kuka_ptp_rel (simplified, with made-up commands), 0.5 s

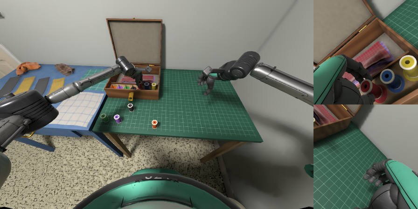R joints 56 67 -56 117 53 -65 42, 504 -239 174, 1 0 -100, 99 14 1, 60, tips 15 9 124, 21 84 125, 4 85 126, -13 85 122, -28 87 110. L joints 67 32 -72 80 39 -60 48, 631 112 101, 4 -1 -100, -99 9 -4, 21, tips 14 -28 124, 24 -64 126, 5 -64 125, -10 -43 56, -22 -42 51. Torso joints 299. Base. Head 0 48. Camera 109 0 547, 61 0 -79, 0 -100 0

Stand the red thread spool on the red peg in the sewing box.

R: GRIP(60.1)
L: PTP_REL {A1 -0.79, A2 -0.32, A3 -0.21, A4 -0.79, A5 -0.70, A6 0.99, A7 0.17}
L: GRIP(6.3)
L: SET_index({index_x 0.0, index_y 1.1, index_z -0.5})
L: SET_middle({middle_x 1.1, middle_y -0.5, middle_z 1.0})
